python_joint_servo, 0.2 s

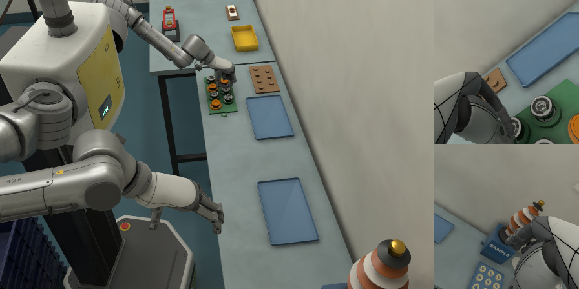R joints 78 122 -72 131 -82 47 -159, 419 -376 1242, 5 1 -100, 98 18 5, 104, tips 9 -10 133, 25 112 135, 7 113 135, -11 113 131. L joints -36 64 -10 112 9 -30 62, 352 571 838, 5 1 -100, -97 -24 -5, 0, tips 19 -44 122, 20 -56 124, 7 -49 68, -11 -47 60. Torso joints 835. Base. Camera 577 -823 1920, -13 69 -71, 99 16 -3
right.servo_j([1.355, 2.138, -1.260, 2.286, -1.433, 0.813, -2.767])
right.gripper.move(0.104)
right.move_thumb(0.009, -0.010, 0.133)
right.move_index(0.025, 0.112, 0.135)
right.move_middle(0.007, 0.113, 0.135)
right.move_ring(-0.011, 0.113, 0.131)
left.servo_j([-0.624, 1.123, -0.173, 1.960, 0.158, -0.519, 1.081])
left.gripper.move(0.000)
left.move_thumb(0.019, -0.044, 0.122)
left.move_index(0.020, -0.056, 0.124)
left.move_middle(0.007, -0.049, 0.068)
left.move_ring(-0.011, -0.047, 0.060)
torso.move(0.835)
base.move(0.000, 0.000, 0.000)

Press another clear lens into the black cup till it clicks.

right.servo_j([1.354, 2.139, -1.262, 2.287, -1.434, 0.811, -2.767])
left.servo_j([-0.684, 1.100, -0.142, 2.028, 0.117, -0.551, 1.089])
left.move_thumb(0.020, -0.050, 0.121)
left.move_index(0.021, -0.051, 0.121)
left.move_middle(0.007, -0.049, 0.067)
